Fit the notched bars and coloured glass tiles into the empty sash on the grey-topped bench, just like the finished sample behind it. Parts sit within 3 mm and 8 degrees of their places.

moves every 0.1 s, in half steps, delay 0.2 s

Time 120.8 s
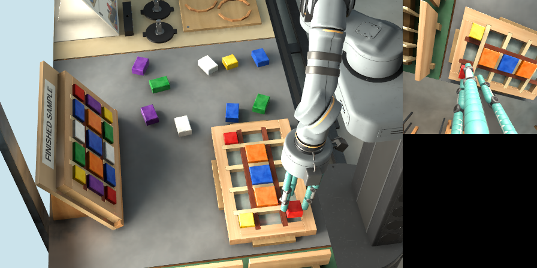C553 R546823439493599490408497540040e560720496

R502516501486500498500e500492518
R502512501494500499500e500498504
R504510502e501500498
R505506504501500498500e497498496
R500504504507500494500e485498484
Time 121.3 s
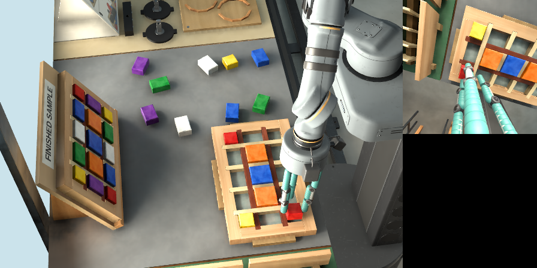C553 R546826439493598481408501540040e560719499

R496506500511500490500
R494512495514500489500
R495512496511500492500
R499510497506500496500
R500510500
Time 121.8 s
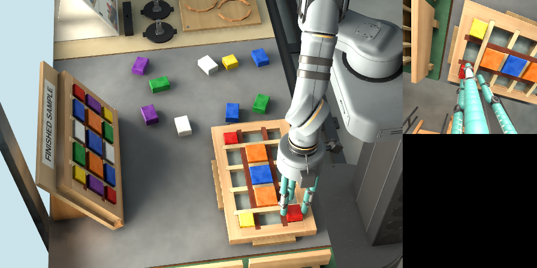C553 R546828439499599489408504540040e556720494

hold
hold
R500504500500500500510
R500504500500500500505
hold
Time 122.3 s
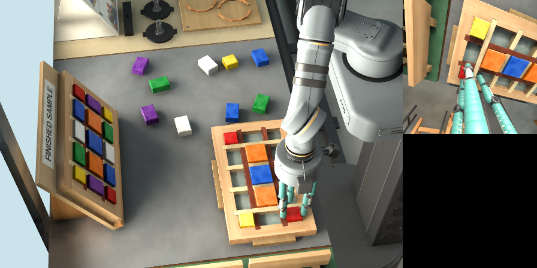C553 R546830438501600491409505540040e555722492

hold
R499498502
R498484504
R497468512
R488466545500498500500
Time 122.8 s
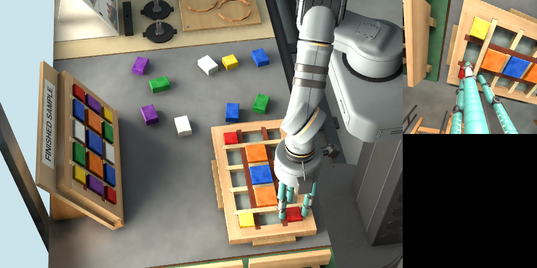C553 R546830438501600491409505540045e555722492

R479472583502496501500
R472482611503494499500
R469492622503492499500
R467498626503492499500
R469500627504492500500
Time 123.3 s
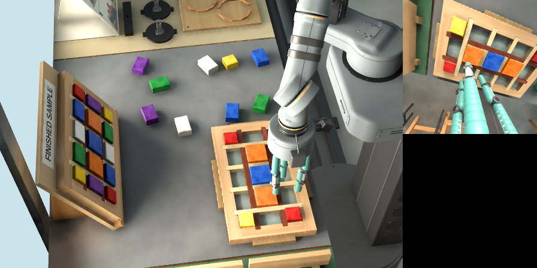C553 R541823454501600491407504538045e555714505

R468500629506490501500
R466500628506490501500
R467500626504490500500
R467500626504490500500
R466500628506488501500
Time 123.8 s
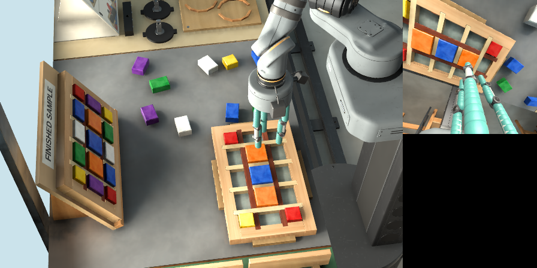C553 R532823488501600494405503530045e555707526

R466500628506488501500
R465500625506490501500e504504557
R465500625506490501500
R466500628504490502500
R464502627504492502500
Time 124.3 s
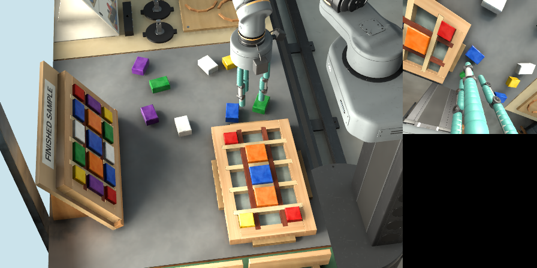C553 R523823522501600496402502520045e556705544

R463504624505494503500
R467506617506494501500
R473508595504494502500
R479512568
R487512538
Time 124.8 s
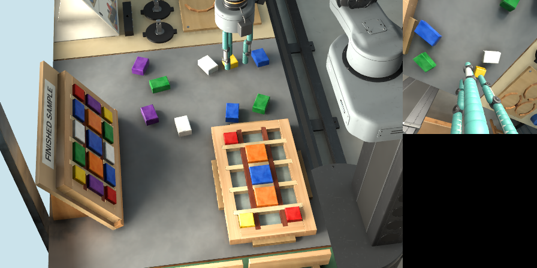C553 R514823555501600499401501512045e554707559

R494512517
R496508505
hold
hold
hold
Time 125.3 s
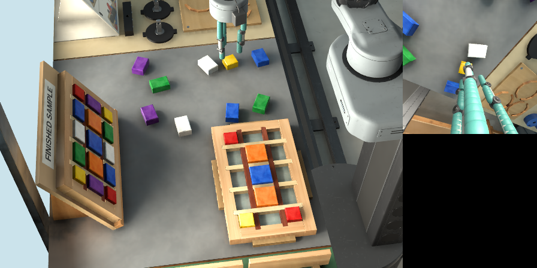C553 R511826565500600499401500511045e551709564

hold
hold
hold
R501500498
hold
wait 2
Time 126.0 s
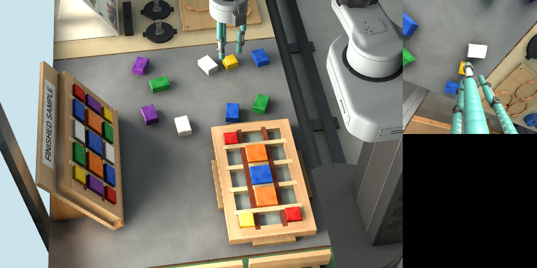C553 R511826565500600500401500511045e551709563

R497516501500500500506
R497530501
R497530501
R500520500
hold
R500502500500498500500
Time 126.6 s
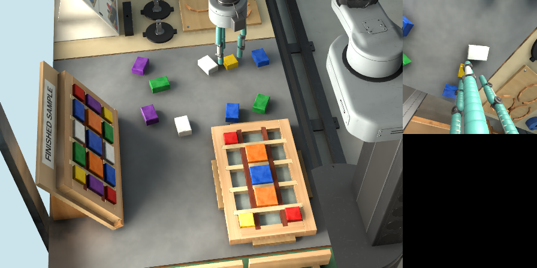C553 R510831565500600500401500511051e548711564

R500500500
hold
R500500500500500500483
hold
hold
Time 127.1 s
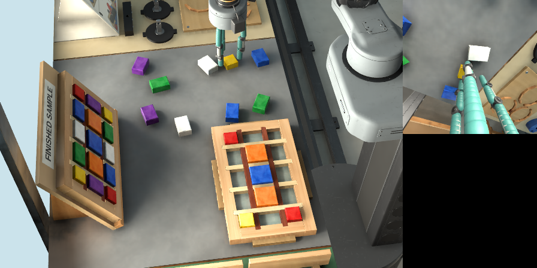C553 R510832565500600500400500510051e547712564

hold
hold
hold
R500498500500500500493
R500486500
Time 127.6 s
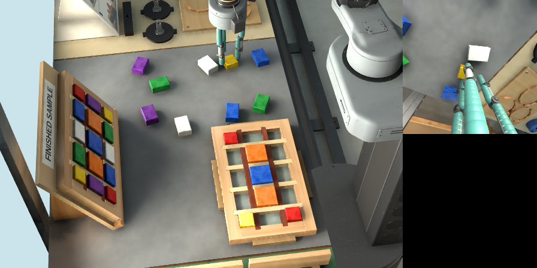C553 R510832565500600500400500510040e547712564

R502468496
R509452480500502500500
R518444458500504500500
R531454426497508501500
R541472400496512500500
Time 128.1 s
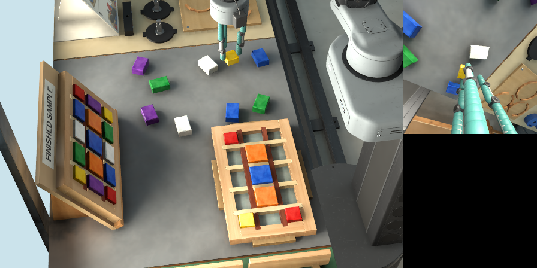C553 R511824562499600500401499511040e551709562

R546490389495516502500e538490462
R547498387493516501500
R549500388490518502500
R547500387490518502500
R547502387492516503500
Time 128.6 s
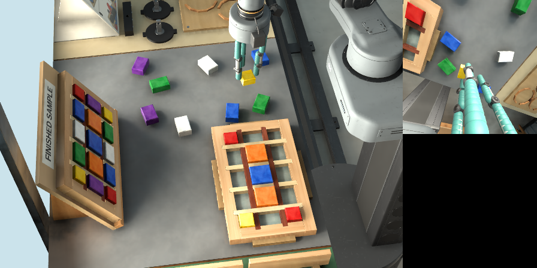C553 R523819535497600497403498523040e563703553

R547502387492516503500
R544504397492514503500
R538508410493510501500
R527510433496506500500
R519512456496504498500
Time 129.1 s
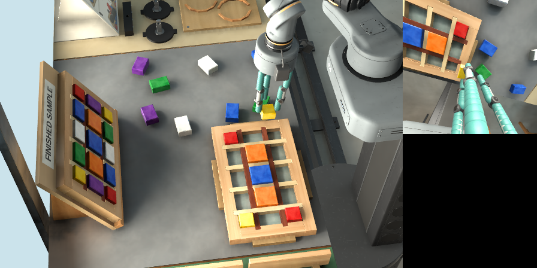C553 R535820507492599492407496537040e567702542

R508512477
R503512493
hold
hold
hold
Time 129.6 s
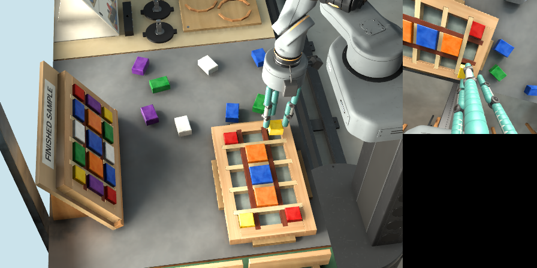C553 R539823499493599490408497540040e566703536

R499508497499500502500
R497516496
R497518496
R498514499
R503510504
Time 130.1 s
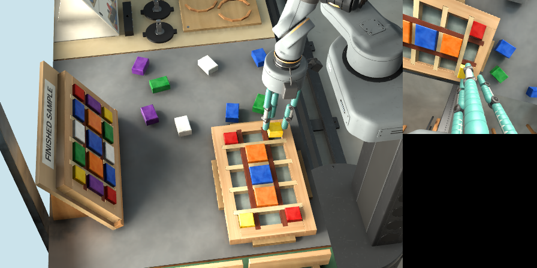C553 R539825498492599490408496540040e565704534

R505504504
R503506504507500494500
R498508499511500490500
R494510495514500489500
R496510494511500492500
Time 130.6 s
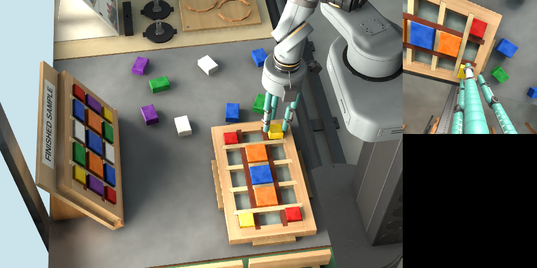C553 R539827499494600493408497539040e564705532

R499510497
R500510500
R500506500
hold
hold
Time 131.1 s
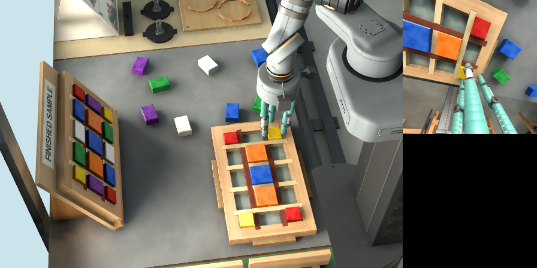C553 R538830498499600499408500539040e558708527

R500504500501500498510
R500504500500500500505
hold
hold
R499492502
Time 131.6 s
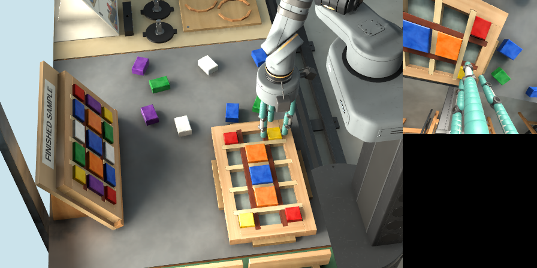C553 R538830497500600499408500539050e558708526

R494476504
R475468515
R445470532500496500500e491496533
R416478547501494498500
R398488556503494499500
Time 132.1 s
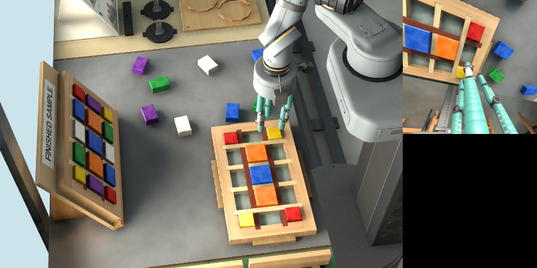C553 R535825500499600499408500539045e559706530

R390496561502492501500
R389500562502490501500
R388502564502490501500
R388502564501490503500
R388502564501488503500
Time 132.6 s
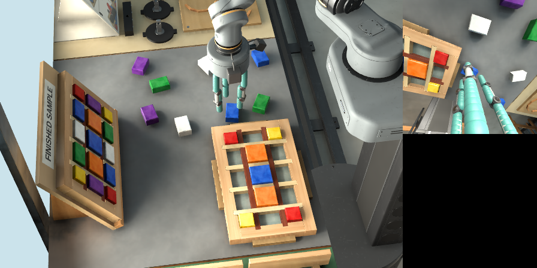C553 R507822515501600499405501532045e546709537

R389502562501488503500
R390502561501490503500
R390506561503492504500
R405510550504494502500
R429512537
